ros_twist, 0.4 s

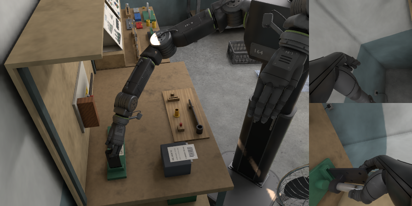R 673 -355 136, 37 -35 -86, 67 74 -1, 35, tips 15 15 105, 21 62 105, 7 63 105, -9 36 47, -18 35 43. L 564 110 574, 0 0 -100, -100 0 0, 81, tips 13 10 103, 18 -89 104, 3 -90 105, -11 -90 102, -24 -88 86. Base. Camera 1010 213 941, -54 -51 -67, -66 75 -4

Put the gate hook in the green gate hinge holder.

right_twist: {linear: {x: 0.001, y: 0.001, z: -0.021}, angular: {x: 0.00, y: 0.00, z: 0.00}}
right_gripper: {position: 0.020}
right_thumb: {thumb_x: 0.000, thumb_y: 0.000, thumb_z: 0.000}
right_index: {index_x: 0.000, index_y: 0.000, index_z: 0.000}
right_middle: {middle_x: 0.000, middle_y: 0.000, middle_z: 0.000}
right_ring: {ring_x: 0.000, ring_y: 0.000, ring_z: 0.000}
right_little: {little_x: 0.000, little_y: 0.000, little_z: 0.000}
left_twist: {linear: {x: 0.000, y: 0.000, z: 0.000}, angular: {x: 0.00, y: 0.00, z: 0.00}}
left_gripper: {position: 0.081}
left_thumb: {thumb_x: 0.000, thumb_y: 0.000, thumb_z: 0.000}
left_index: {index_x: 0.000, index_y: 0.000, index_z: 0.000}
left_middle: {middle_x: 0.000, middle_y: 0.000, middle_z: 0.000}
left_ring: {ring_x: 0.000, ring_y: 0.000, ring_z: 0.000}
left_little: {little_x: 0.000, little_y: 0.000, little_z: 0.000}
cmd_vel: {linear: {x: 0.000, y: 0.000}, angular: {z: 0.000}}
